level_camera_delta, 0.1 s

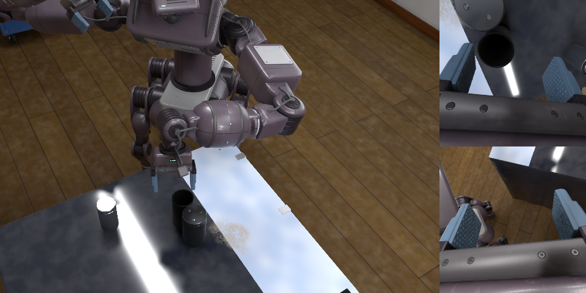R -329 781 1259, 69 58 -44, -55 1 -84, 94. L -69 990 801, 4 95 -32, -99 0 -12, 88. Camera 1171, 4 72 69, 100 -5 0

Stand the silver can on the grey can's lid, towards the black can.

R500500500500500500500 L451483494498515500505
